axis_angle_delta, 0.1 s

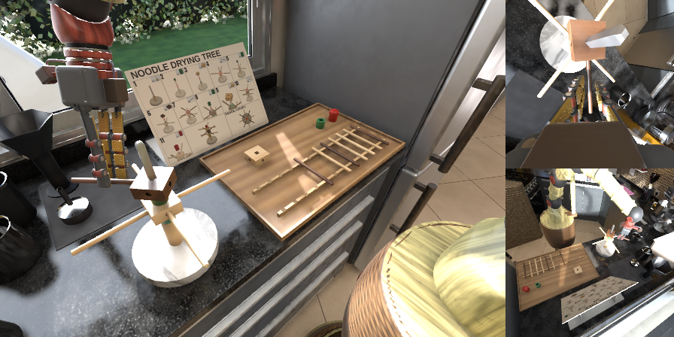R 544 420 224, -28 25 -93, -69 62 38, 22. Camera 115 404 536, 61 -43 -67, -58 -81 -1

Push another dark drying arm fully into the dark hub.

position: 0.1 -0.2 0.6; rotation: -0.66 0.18 0.73 0.2
